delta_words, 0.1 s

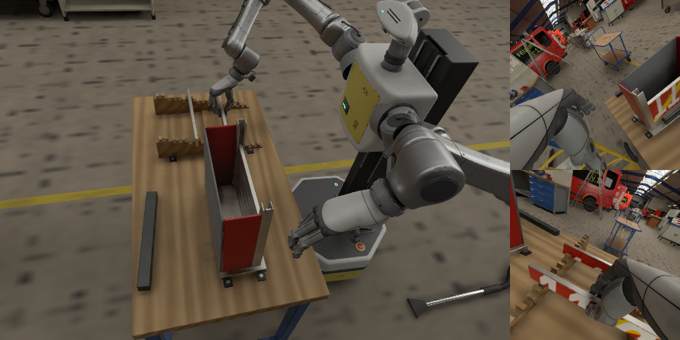R -51 883 1047, 6 97 -25, -97 0 -26, 7, tips 16 38 134, 25 61 136, 6 61 135, -11 60 131. L 188 566 323, 0 100 0, 99 0 16, 104, tips 9 10 133, 25 -112 135, 6 -113 135, -11 -113 131. Base. Camera 970, 7 76 65, 100 -9 0

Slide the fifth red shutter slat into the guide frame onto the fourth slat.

R right 3 up 50 near 10 tipaway 0 close 7t501518494i498489496m501496498r500497499 L right 0 B500500500
